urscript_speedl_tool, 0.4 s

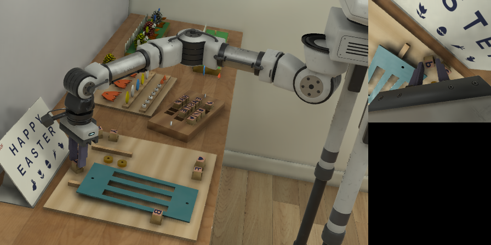R -181 814 1223, 0 100 0, -69 0 73, 30. Base. Camera 1661, 6 48 88, 99 -13 0

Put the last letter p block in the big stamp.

speedl(in_tool([0.000, 0.000, 0.017, 0.00, 0.00, 0.00]), a=5)
rq_move(232)
set_base([0.000, 0.000, 0.000])
